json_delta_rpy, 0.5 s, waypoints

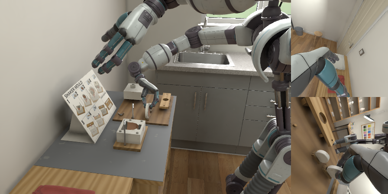R 603 -242 84, -2 67 -74, -100 -3 0, 11, tips 21 39 153, 28 70 155, 5 71 154. L 600 499 607, 78 -4 -63, 19 -94 30, 119, tips 21 14 152, 30 -130 154, 6 -130 154. Base. Camera 345 1180 787, 18 -90 -41, -98 -20 1

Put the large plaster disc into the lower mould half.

{"right": {"position": {"x": 16.3, "y": 49.0, "z": 133.3}, "rotation": {"roll": -3.4, "pitch": -0.2, "yaw": 0.3}, "grip": 0.00, "thumb": {"thumb_x": 3.8, "thumb_y": 25.7, "thumb_z": -9.1}, "index": {"index_x": 0.5, "index_y": -18.8, "index_z": -7.0}, "middle": {"middle_x": 0.7, "middle_y": -7.7, "middle_z": -3.7}}, "left": {"position": {"x": -0.1, "y": 0.3, "z": -0.2}}, "base": {"forward": 0.1, "left": 0.1, "turn_left": 0.0}}
